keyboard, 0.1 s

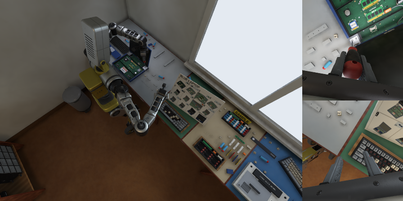R 56 1095 511, 1 97 26, 100 0 -5, 48. L -94 1077 935, -1 100 0, -1 0 100, 32. Base. Camera 1268, -2 91 41, 100 2 0

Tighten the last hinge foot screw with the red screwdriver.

L> q11 x2
